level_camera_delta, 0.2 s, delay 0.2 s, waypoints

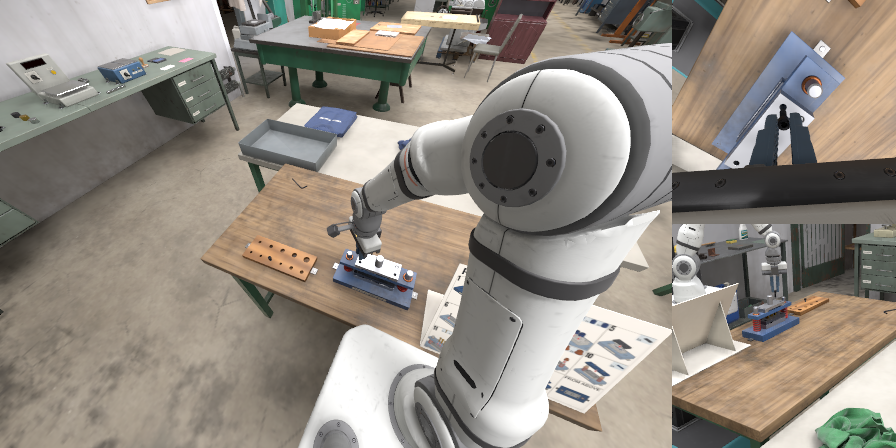R 76 590 352, 0 100 -1, -35 1 94, 11. Base. Camera 767, 0 78 62, 100 0 0

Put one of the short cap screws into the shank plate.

R502504500500496500489 B500500500
